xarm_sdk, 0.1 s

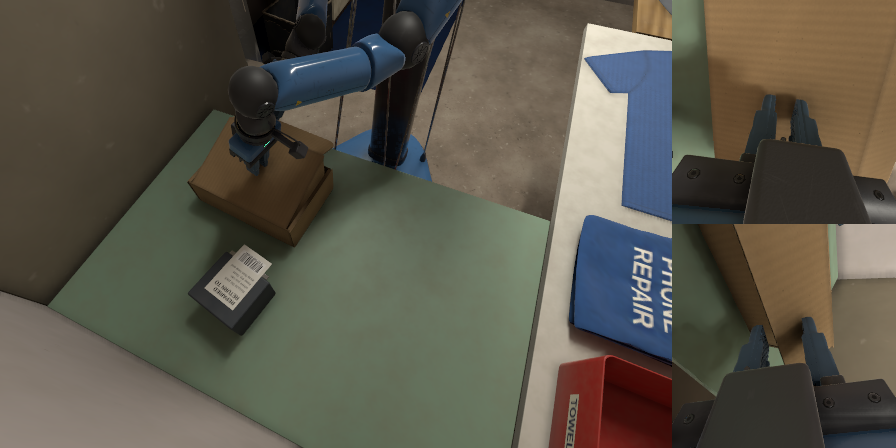R 426 -169 106, 86 -12 -50, 50 -7 87, 36. L 574 -98 133, -4 -26 -96, -99 14 0, 18. Base. Camera 897 267 702, -41 -23 -88, -44 90 -2
right.set_servo_cartesian([426.0, -169.2, 106.1, 120.0, -0.1, 81.8])
right.set_gripper_position(324)
left.set_servo_cartesian([573.9, -97.9, 132.6, -180.0, -15.4, -97.8])
left.set_gripper_position(165)
base.move(0.0, 0.0, 0.0)

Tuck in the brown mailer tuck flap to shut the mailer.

right.set_servo_cartesian([427.1, -168.9, 105.7, 120.0, -0.2, 81.8])
left.set_servo_cartesian([574.3, -98.1, 132.9, -180.1, -15.4, -97.9])
base.move(0.1, 0.0, 0.0)
